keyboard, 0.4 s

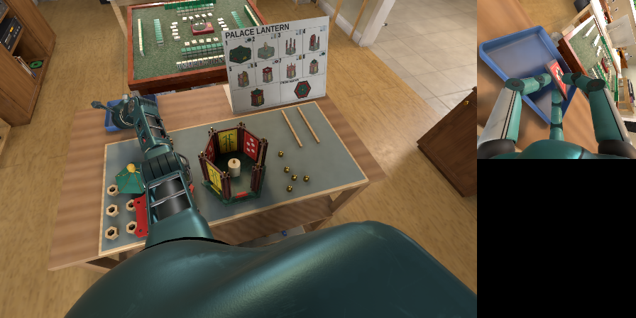R -411 595 615, -33 50 80, 79 -31 52, 23, tips 0 -20 153, 17 10 153, -17 10 152. Base. Head -37 57. Camera 667, 0 84 54, 100 0 0

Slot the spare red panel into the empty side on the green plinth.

> d2 r11 s17 x1
